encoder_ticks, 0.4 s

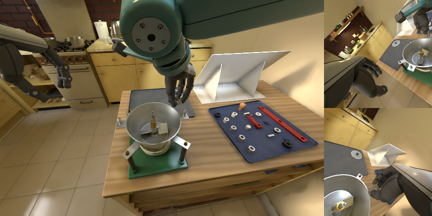R joints 142 8 -102 104 101 -100 129, 440 -34 1093, 0 1 -100, 76 -64 -1, 15, tips 15 31 124, 24 61 125, 6 63 125. L joints 133 67 -72 130 100 -98 59, 383 244 1163, 0 0 -100, -99 14 0, 35, tips 15 -22 124, 24 -72 125, 6 -72 125. Torso joints 239. Base. Camera 180 3 1299, 74 2 -67, 3 -100 0
3665,2136,893,3235,3193,908,3511,15,15,31,124,24,61,125,6,63,125,3564,2807,1234,3532,3190,937,2715,35,15,-22,124,24,-72,125,6,-72,125,239,0,0,2048

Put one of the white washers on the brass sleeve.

3652,1992,924,3122,3217,889,3546,0,16,42,121,23,55,123,6,58,123,3564,2807,1234,3532,3190,937,2715,35,15,-22,124,24,-72,125,6,-73,125,239,0,0,2048
